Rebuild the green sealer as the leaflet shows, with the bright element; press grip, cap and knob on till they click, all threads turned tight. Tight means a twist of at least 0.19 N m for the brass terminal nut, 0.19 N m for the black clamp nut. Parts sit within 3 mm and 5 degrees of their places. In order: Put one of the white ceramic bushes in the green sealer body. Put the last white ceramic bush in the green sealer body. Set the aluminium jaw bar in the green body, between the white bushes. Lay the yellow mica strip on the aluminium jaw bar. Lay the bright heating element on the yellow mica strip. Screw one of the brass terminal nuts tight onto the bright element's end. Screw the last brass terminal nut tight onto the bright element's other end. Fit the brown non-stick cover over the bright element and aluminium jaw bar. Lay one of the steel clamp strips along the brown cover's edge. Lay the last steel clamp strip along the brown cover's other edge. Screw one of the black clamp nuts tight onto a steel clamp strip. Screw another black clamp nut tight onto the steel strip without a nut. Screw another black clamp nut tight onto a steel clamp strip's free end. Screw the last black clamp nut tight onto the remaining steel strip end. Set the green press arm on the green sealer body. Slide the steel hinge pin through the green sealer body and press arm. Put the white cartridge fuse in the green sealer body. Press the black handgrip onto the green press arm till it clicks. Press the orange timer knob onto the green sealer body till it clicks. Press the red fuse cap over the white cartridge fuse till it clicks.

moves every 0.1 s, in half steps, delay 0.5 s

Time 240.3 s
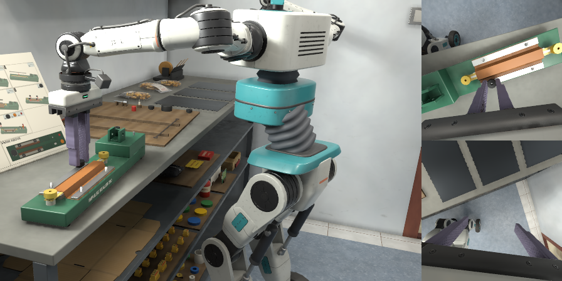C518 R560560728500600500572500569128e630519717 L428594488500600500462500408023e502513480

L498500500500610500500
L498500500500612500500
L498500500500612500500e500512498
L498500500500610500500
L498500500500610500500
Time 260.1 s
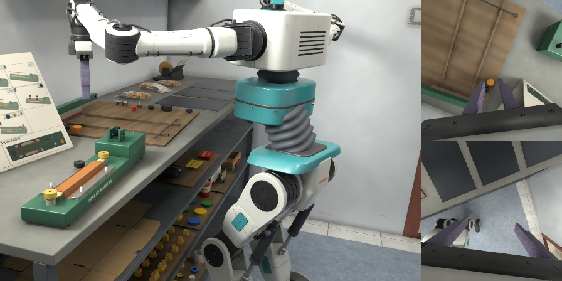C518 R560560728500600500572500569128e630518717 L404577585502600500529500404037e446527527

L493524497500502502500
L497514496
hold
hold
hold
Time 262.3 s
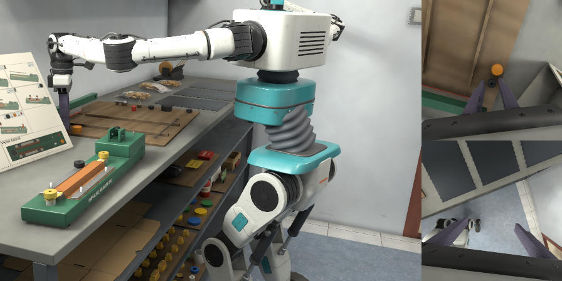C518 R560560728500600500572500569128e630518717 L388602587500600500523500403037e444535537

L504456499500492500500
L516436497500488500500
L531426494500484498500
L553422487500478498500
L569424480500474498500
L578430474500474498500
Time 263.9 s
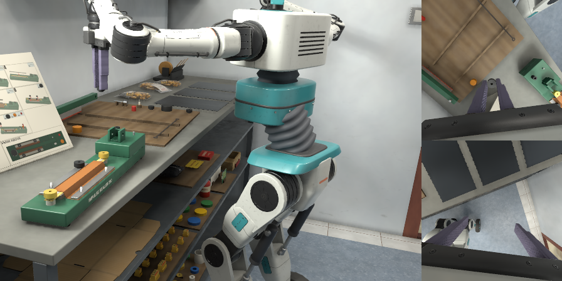C518 R560560728500600500572500569128e630518717 L423565571499600500567500426024e455524511

L509486392498464498500
L501490392498464500500e581472457
L494492391500464500500e583454465
L490496392498466500500e579442476
L488500392498466500500e571440486
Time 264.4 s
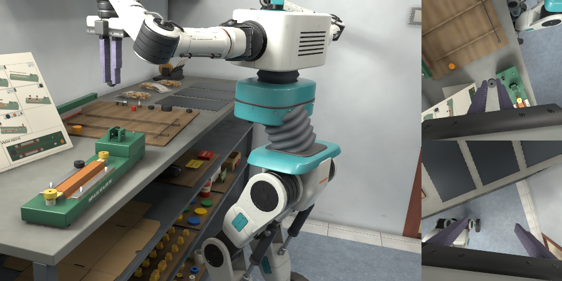C518 R560560728500600500572500569128e630519717 L435556546501600501589500454024e472521493

L486504393498466500500e562436496
L486508393498466502500e550436504
L488512392498466502500e535460503
L491516394498464502500
L495524395498464500500
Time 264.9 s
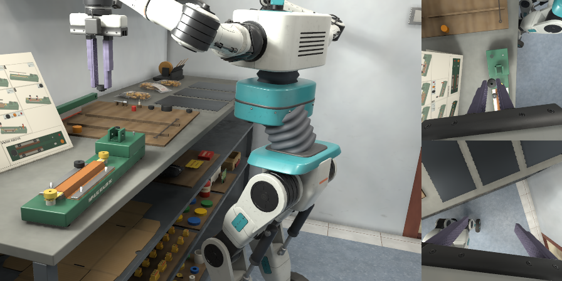C518 R560560728500600500572500569128e630519717 L434554517501600501599499486024e494512482

L502530398498464500500
L507536405498464500500
L514544409498462500500
L520556418498462500500
L527566429498464500500
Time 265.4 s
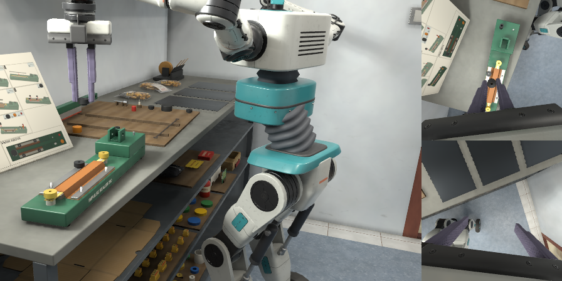C518 R560560728500600500572500569128e630518717 L431557487501600501598499519024e505500482

L524572446498468500500
L519574463498472500500
L513564481498480500500
L508550490500486500500
L504532497500492500500
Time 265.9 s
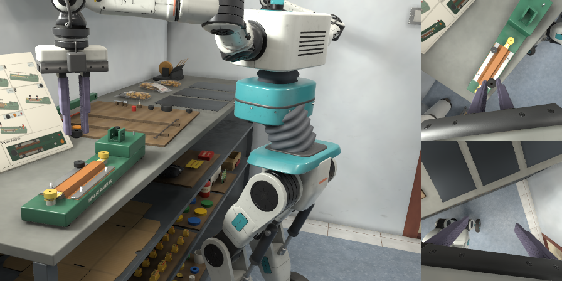C518 R560560728500600500572500569128e630518717 L435570463500600501585499552024e507503481

L500518500
hold
hold
L500500500
hold
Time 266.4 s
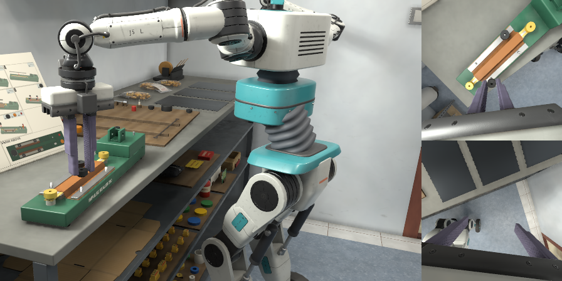C518 R560560728500600500572500569128e630518717 L440587455500600500573499569024e510508479

hold
L498504498
L497508496
L498510498
L500510500
L500510500
L500510500
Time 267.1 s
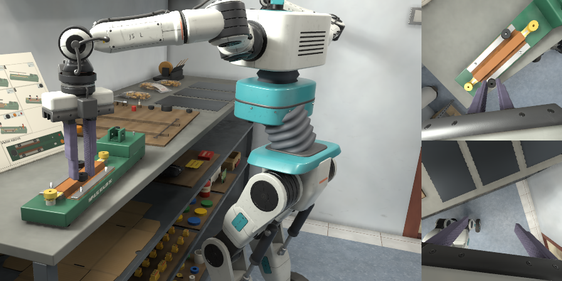C518 R560560728500600500572500569128e630518717 L439588455500600500573500569024e510509479

L500512500
L500512500
L500510500
L500506500
L500502500
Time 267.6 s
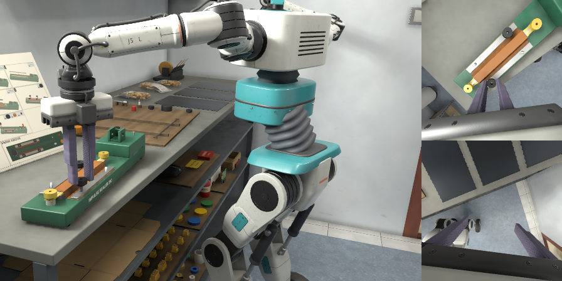C518 R560560728500600500572500569128e630518717 L439591455500600500573500569024e509510479

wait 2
L500502500500540500500
L500502500500582500500
L500502500500598500500
L500502500500598500500
L500502500500598500500
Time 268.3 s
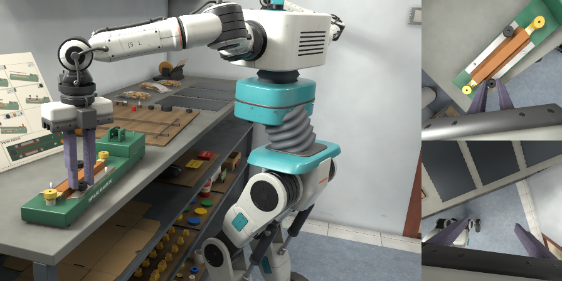C518 R560560728500600500572500569128e630518717 L439593455500600500573500569024e508511479

L500502500500600500500
L500502500500600500500
L500502500500600500500
L500502500502598500500
L500502500502592500510
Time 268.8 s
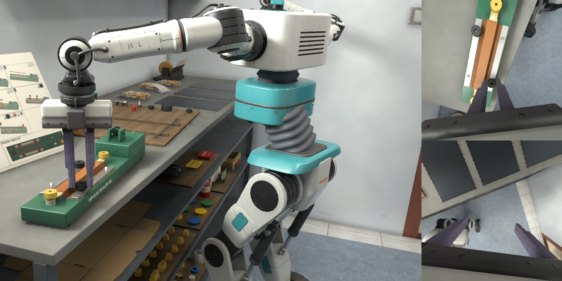C518 R560560728500600500572500569128e630518717 L439593455500600500600500510024e509513478

L500502500500558500509
hold
hold
hold
hold
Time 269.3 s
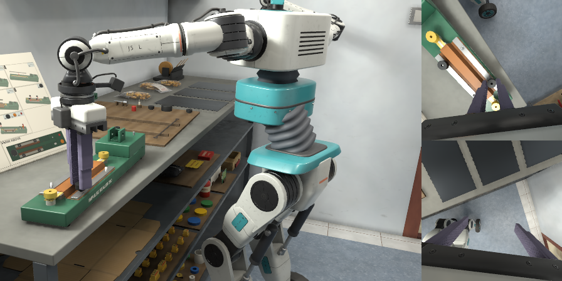C518 R560560728500600500572500569128e630518717 L439593455500600500567500426024e509515478

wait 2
L502500500500456500500
L502500500500410500500
L500500500500392500500
L500500500500390500500
L500500500500390500500
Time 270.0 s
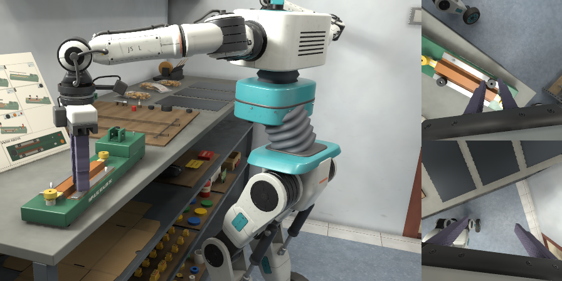C518 R560560728500600500572500569128e630518717 L439593455500600500546500411033e509516478

L500500500500392500500
L500500500500392500500
L500500500500390500500
L500500500500390498500
L500500500500392498500
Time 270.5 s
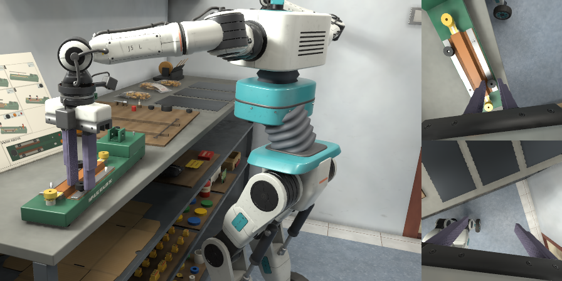C518 R560560728500600500572500569128e630518717 L439593455500600500594500467033e509514478

L500500500500392500500
L500500502500390500500
L500500500500390500500
L500500500500392500500
L500500500500392500500
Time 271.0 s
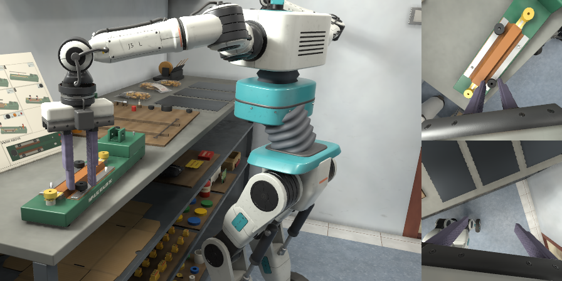C518 R560560728500600500572500569128e630518717 L439593455500600500577499564033e508511479

L500500502500390500500
L500500500500390500500
L500500500500392500500
L500500500500392500500
L500500502500392500500
